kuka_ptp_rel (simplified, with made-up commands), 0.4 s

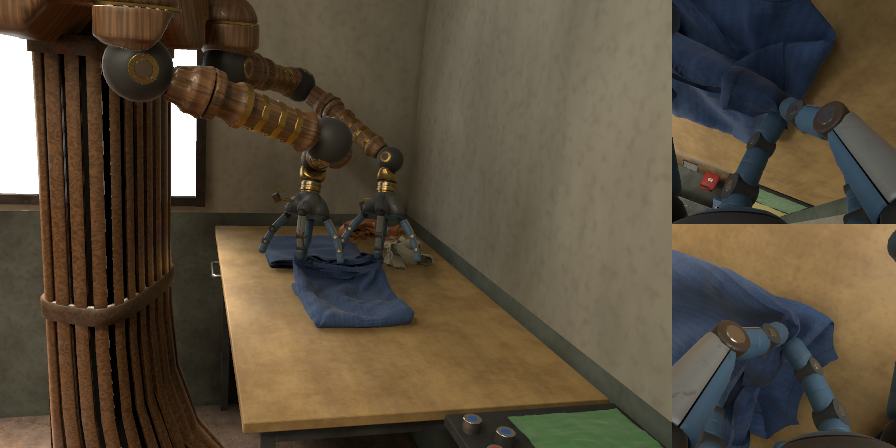R joints -36 72 -99 72 84 -96 22, 288 329 920, -1 -37 -93, 1 93 -37, 0, tips 0 -8 178, 115 0 177, 0 11 177, -115 0 177. L joints 84 86 -120 110 97 -55 -71, 501 425 921, 0 -37 -93, 1 93 -37, 0, tips 0 8 180, 116 0 177, 0 -11 180, -116 0 177. Torso joints 455. Base. Camera 669 -1361 1484, -16 95 -26, 98 18 7

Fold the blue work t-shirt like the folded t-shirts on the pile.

R: PTP_REL {A1 -3.71, A2 -1.65, A3 0.33, A4 -6.43, A5 -0.29, A6 0.62, A7 -2.57}
L: PTP_REL {A1 1.40, A2 -2.31, A3 -1.15, A4 -2.91, A5 0.56, A6 0.21, A7 -4.59}
